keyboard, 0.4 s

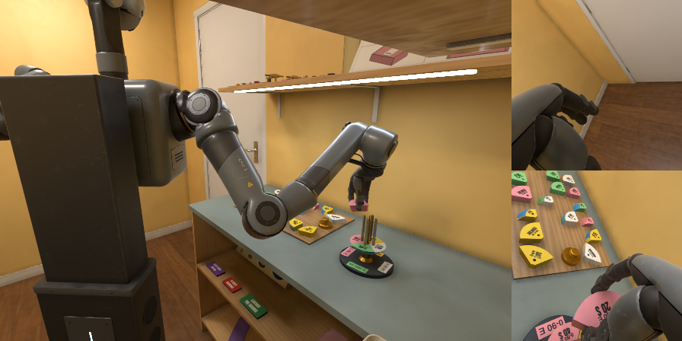R 310 300 730, -3 100 -8, 17 9 98, 72, tips 16 32 124, 27 87 124, 6 153 101, -16 87 121. L -762 87 1046, 1 100 0, -6 0 -100, 96, tips 17 13 122, 29 -106 123, 6 -107 125, -18 -107 121. Base. Camera 495, 0 25 97, 100 1 0

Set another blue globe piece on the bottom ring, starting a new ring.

R> d1 f2 s3 e1 x15
